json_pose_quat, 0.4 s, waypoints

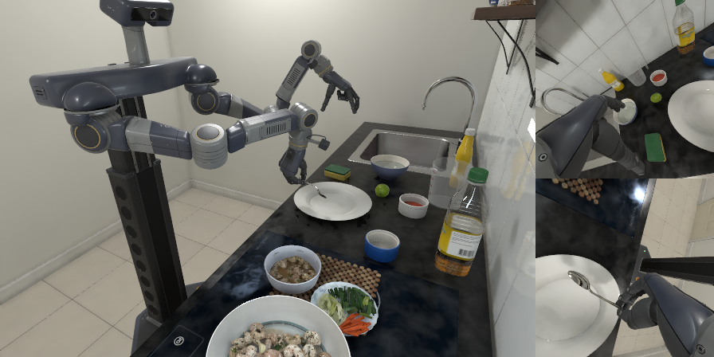R 487 204 1017, 7 60 -80, -42 -70 -57, 0, tips 15 41 124, 25 51 125, 7 52 125, -10 43 56, -22 42 51. L 519 461 1204, 0 -1 -100, -98 -17 0, 96, tips 15 12 123, 24 -106 124, 6 -106 125, -10 -40 66, -21 -39 60. Camera 869 -662 1489, -46 77 -44, 87 50 -3
{"right": {"position": [0.487, 0.204, 1.017], "rotation": [0.317, -0.923, 0.217, 0.034], "gripper": 0.000, "thumb": [0.015, 0.041, 0.124], "index": [0.025, 0.051, 0.125], "middle": [0.007, 0.052, 0.125], "ring": [-0.010, 0.043, 0.056], "little": [-0.022, 0.042, 0.051]}, "left": {"position": [0.519, 0.461, 1.204], "rotation": [0.001, 0.766, -0.643, 0.004], "gripper": 0.096, "thumb": [0.015, 0.012, 0.123], "index": [0.024, -0.106, 0.124], "middle": [0.006, -0.106, 0.125], "ring": [-0.010, -0.040, 0.066], "little": [-0.021, -0.039, 0.060]}}

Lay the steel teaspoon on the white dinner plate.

{"right": {"position": [0.490, 0.211, 0.992], "rotation": [0.319, -0.921, 0.218, 0.040], "thumb": [0.019, 0.069, 0.110], "index": [0.019, 0.036, 0.118], "middle": [0.004, 0.036, 0.115], "little": [-0.021, 0.042, 0.051]}, "left": {"index": [0.024, -0.105, 0.124]}}
